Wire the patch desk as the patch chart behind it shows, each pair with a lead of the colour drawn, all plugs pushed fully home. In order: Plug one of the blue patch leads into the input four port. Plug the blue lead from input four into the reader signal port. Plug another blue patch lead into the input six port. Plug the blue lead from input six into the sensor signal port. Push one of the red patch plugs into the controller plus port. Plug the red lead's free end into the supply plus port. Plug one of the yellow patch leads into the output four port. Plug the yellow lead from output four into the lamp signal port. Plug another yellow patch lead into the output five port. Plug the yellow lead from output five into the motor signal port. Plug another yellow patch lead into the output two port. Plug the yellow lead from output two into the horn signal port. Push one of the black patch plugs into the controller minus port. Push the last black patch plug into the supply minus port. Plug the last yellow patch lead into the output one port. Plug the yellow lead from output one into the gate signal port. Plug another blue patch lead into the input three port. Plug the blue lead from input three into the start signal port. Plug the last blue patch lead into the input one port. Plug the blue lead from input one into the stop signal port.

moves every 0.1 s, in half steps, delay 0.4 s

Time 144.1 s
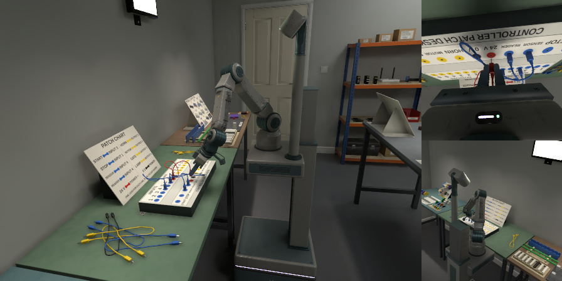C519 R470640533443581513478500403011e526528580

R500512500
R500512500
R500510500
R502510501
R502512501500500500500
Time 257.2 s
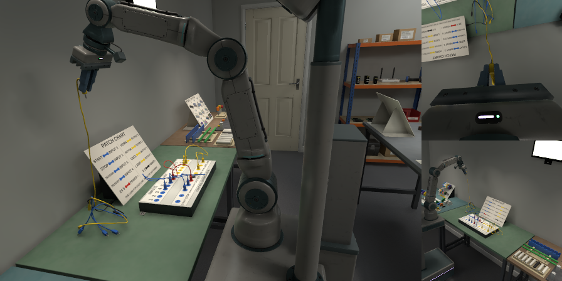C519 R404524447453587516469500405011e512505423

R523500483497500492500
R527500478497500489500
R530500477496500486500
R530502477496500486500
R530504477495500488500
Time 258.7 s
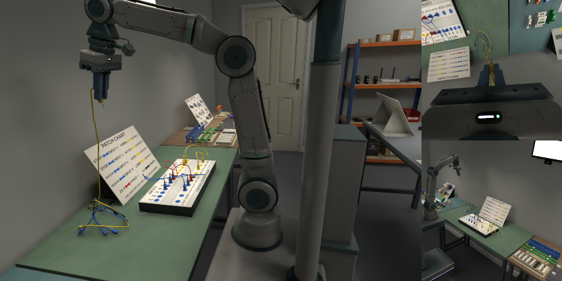C519 R422531432477597508468500405011e518504421

hold
hold
hold
hold
hold
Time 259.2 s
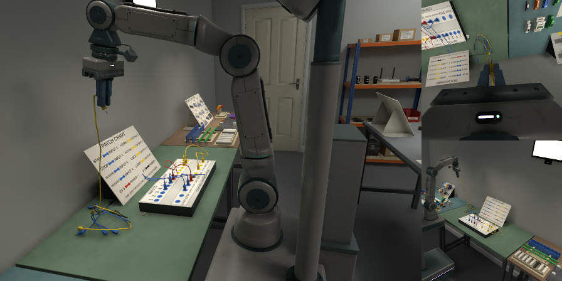C519 R423534432478597507468500405011e519504421

hold
hold
hold
hold
hold
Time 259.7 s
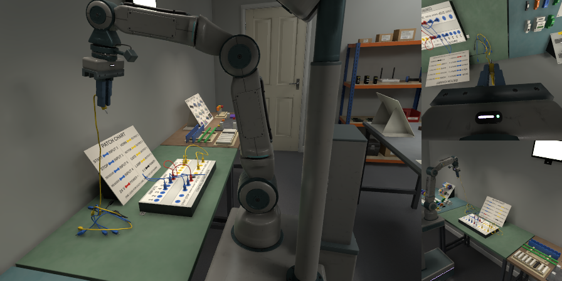C519 R423534432478597507468500405011e519504421

R497500494
R490500488502500501500
R482500479
R476500472501500503500
R471500465502500505500
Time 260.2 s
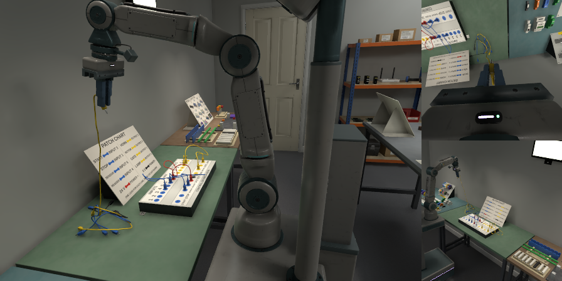C519 R423534431478597507468500405011e519504421

R470498459502500505500
R467498455502500505500
R464498456502500505500
R464496456501500507500
R467494455501500507500
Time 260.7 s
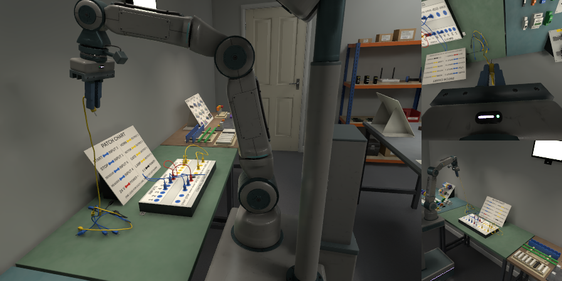C519 R417534423475597509468500405011e514505420

R467492455502500505500
R466490457502500505500
R469488464
R476486469500500504500
R483482477
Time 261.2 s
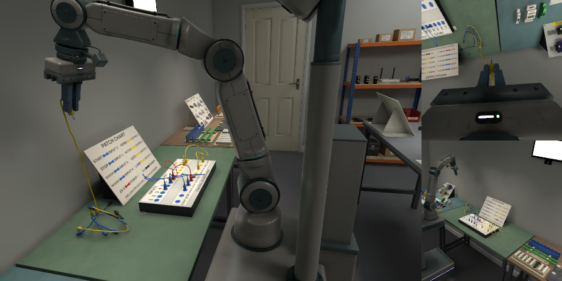C519 R407532411471595510468500405011e506507418

R488478485501500503500
R493484492
hold
hold
hold
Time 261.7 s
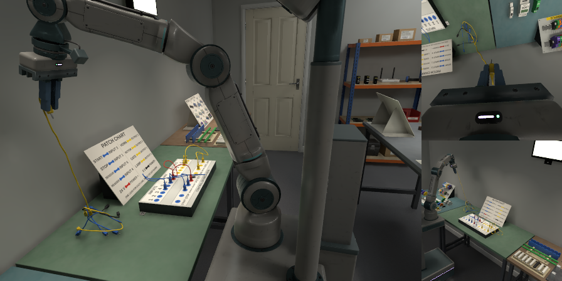C519 R401528404468594511468500405011e498510415

hold
hold
hold
hold
hold
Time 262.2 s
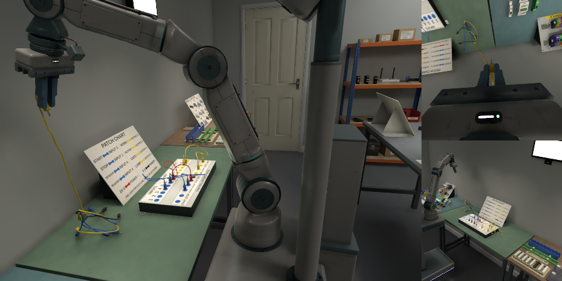C519 R401528403468594511468500405011e497510415

hold
hold
hold
hold
hold
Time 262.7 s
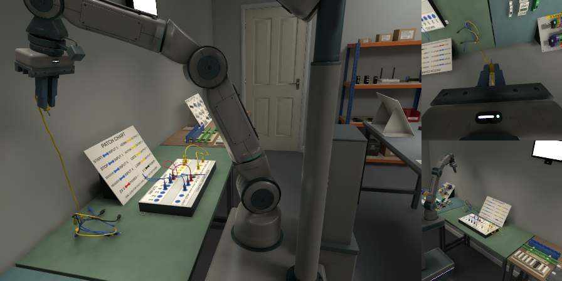C519 R401528403468594511468500405011e497510415

hold
hold
hold
hold
hold
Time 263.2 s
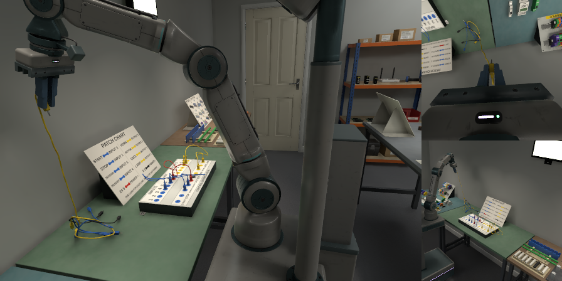C519 R401528403468594511468500405011e497510415

hold
hold
hold
hold
hold
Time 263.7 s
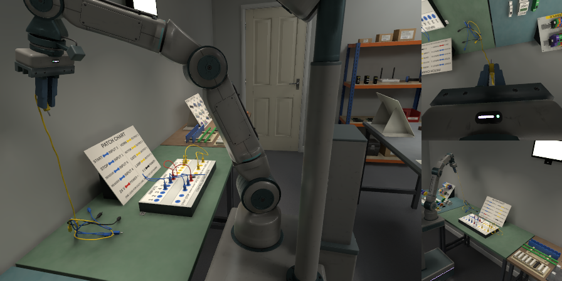C519 R401528403468594511468500405011e497510415

hold
hold
hold
hold
hold
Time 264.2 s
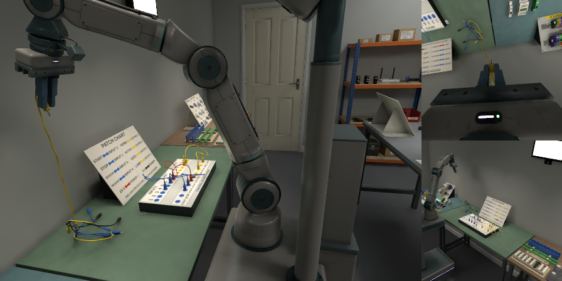C519 R401528403468594511468500405011e497510415

hold
hold
hold
hold
hold
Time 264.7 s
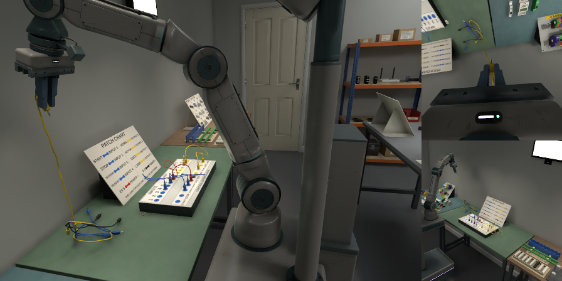C519 R401528403468594511468500405011e497510415

hold
hold
hold
hold
hold
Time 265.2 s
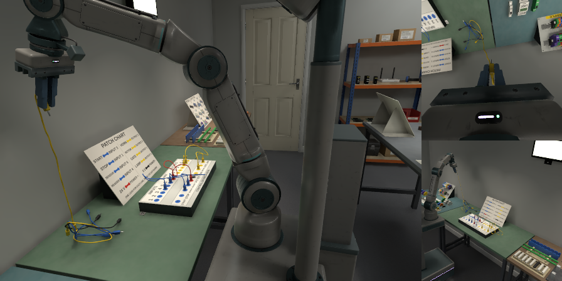C519 R401528403468594511468500405011e497510415

hold
hold
hold
hold
hold
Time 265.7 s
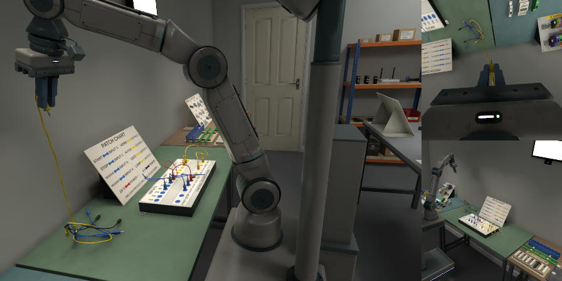C519 R401528403468594511468500405011e497510415

hold
hold
hold
hold
hold
